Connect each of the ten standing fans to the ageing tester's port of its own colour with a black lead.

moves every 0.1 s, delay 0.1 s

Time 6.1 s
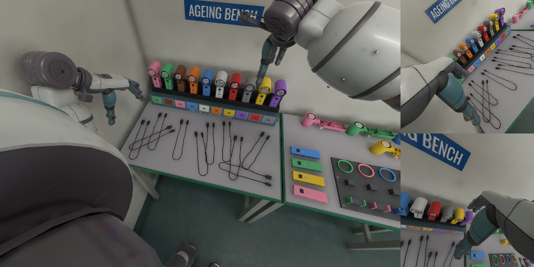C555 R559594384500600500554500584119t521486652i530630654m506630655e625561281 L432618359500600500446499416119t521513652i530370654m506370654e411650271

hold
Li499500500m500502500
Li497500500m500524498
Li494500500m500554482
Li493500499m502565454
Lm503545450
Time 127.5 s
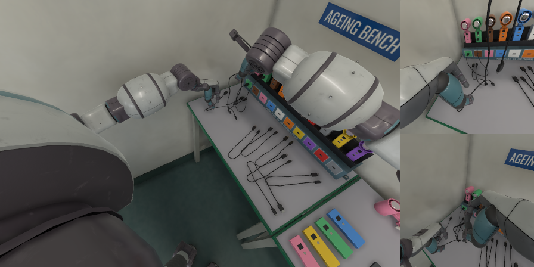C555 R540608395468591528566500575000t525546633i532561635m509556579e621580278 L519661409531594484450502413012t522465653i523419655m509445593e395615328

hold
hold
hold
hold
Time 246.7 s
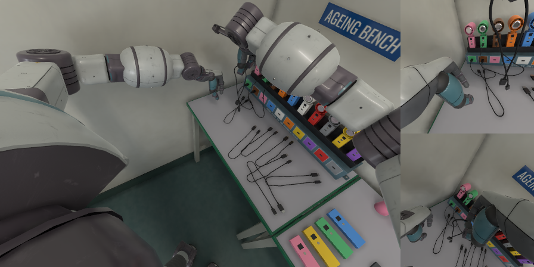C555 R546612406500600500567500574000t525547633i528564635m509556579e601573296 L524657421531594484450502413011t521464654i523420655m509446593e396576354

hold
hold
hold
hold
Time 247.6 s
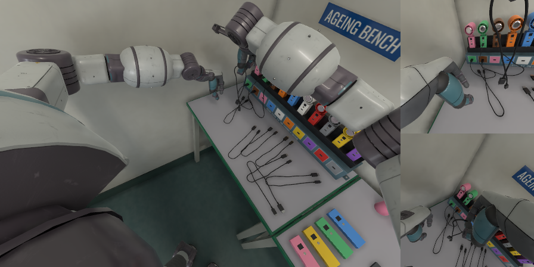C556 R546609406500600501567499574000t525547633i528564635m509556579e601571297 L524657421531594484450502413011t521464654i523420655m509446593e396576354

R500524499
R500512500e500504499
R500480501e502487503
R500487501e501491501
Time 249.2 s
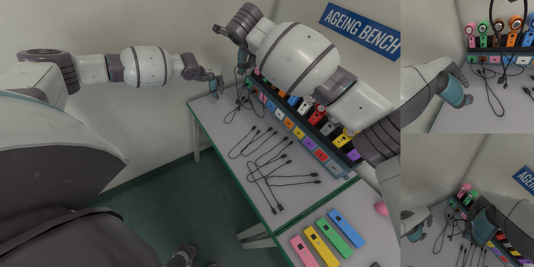C556 R546612406500600500567500574000t525547633i528564635m509556579e601573296 L524657421531594484450502413011t521464654i523420655m509446593e396576354

R516506496503500501500
R526511493505500501500
R532514491507500501500
R534520488509500501500e531517469
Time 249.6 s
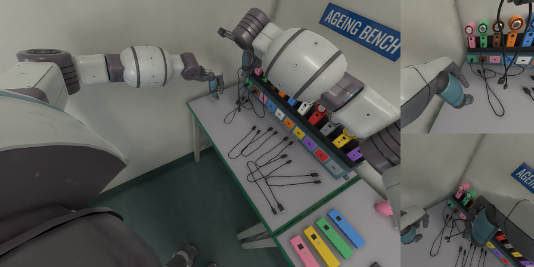C556 R553615404500600505567496574000t525547633i528564635m509556579e609577289 L524657421531594484450502413011t521464654i523420655m509446593e396576354

R532527484510501501500e531520465
R522534481511501500500e525525464
R511539480512501500500e517530466
R496541481511501499500e507532473
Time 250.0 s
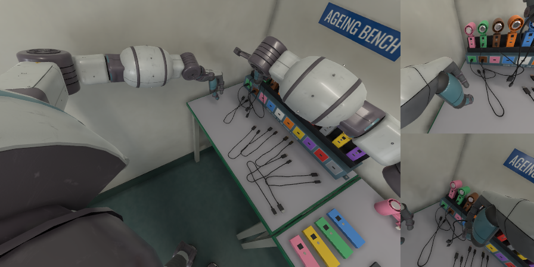C555 R564627399499598520568486572000t525547633i528564635m509556579e619587276 L524657421531594484450502413011t521464654i523420655m509446593e396576354

R485540482509501499500e498531481
R476538483508501499500e492529488
R475537483507502498500e489527490
R474537482506501498500e487527491
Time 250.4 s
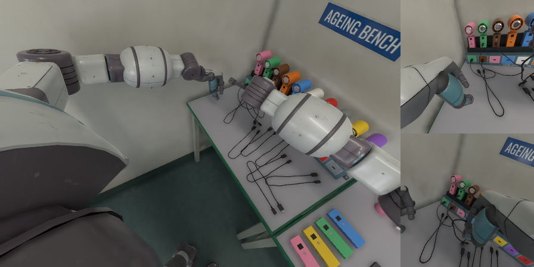C555 R559642392501595532569476569000t525547633i528564635m509556579e617599269 L524657421531594484450502413011t521464654i523420655m509446593e396576354

R474536482506501498500e485526492
R474535482505501498500e484524493
R473536481504501498500e482524494
R474535481504501497500e482524494
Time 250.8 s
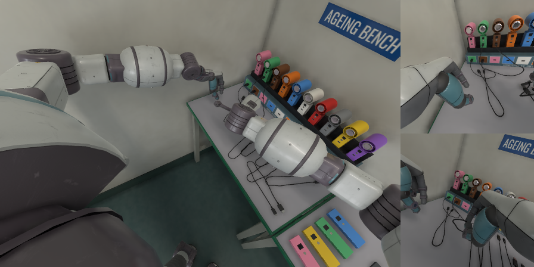C555 R548657385504592539569469565000t525547633i528564635m509556579e611609266 L524657421531594484450502413011t521464654i523420655m509446593e396576354

R474535481504501497500e481524494
R473534481504501497500e480522495
R475532482504501498500e480520495
R478528484503501498500e482517496
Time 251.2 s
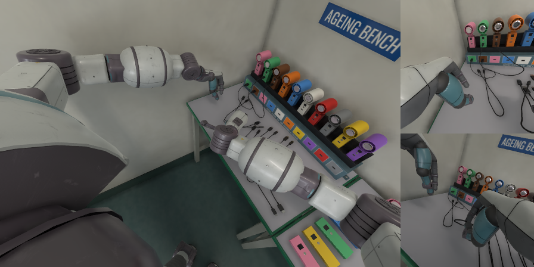C555 R538670377508589545569463562000t525547633i528564635m509556579e603618264 L524657421531594484450502413011t521464654i523420655m509446593e396576354

R482523487502501498500
R488515491
R492511494
R496505497500500500500t500502498i501499498m500500502
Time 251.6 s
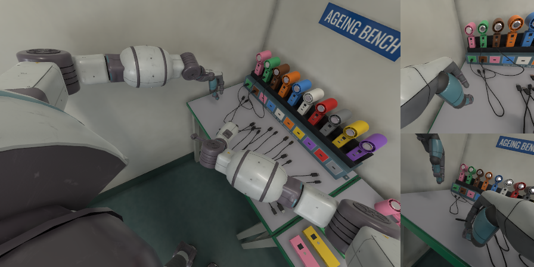C555 R532678372511588547569459560000t525547633i528564635m509556579e598623262 L524657421531594484450502413011t521464654i523420655m509446593e396576354

Rt499490500i498513500m500499505
R500500500t499482501i497523500m500498510
Rt500480503i497522501m500500508
Rt500489502i499512500m500500507
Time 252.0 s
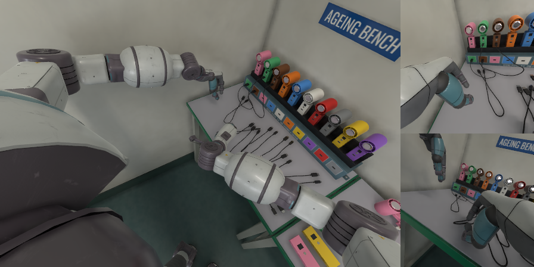C555 R531679372511588547569459560013t524534633i526582635m509554587e598623262 L524657421531594484450502413011t521464654i523420655m509446593e396576354

Rt500497499m500500505
hold
R500498500t500500499
R501491496
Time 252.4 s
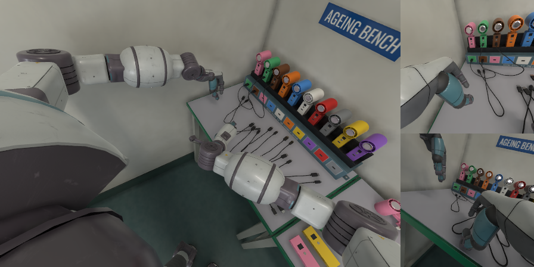C555 R531679372510588547569460561023t524528633i525589635m509555593e598623262 L524657421531594484450502413011t521464654i523420655m509446593e396576354

R502481491e510494498
R508471483e518491494
R515465476e526489489
R525464468e535488480
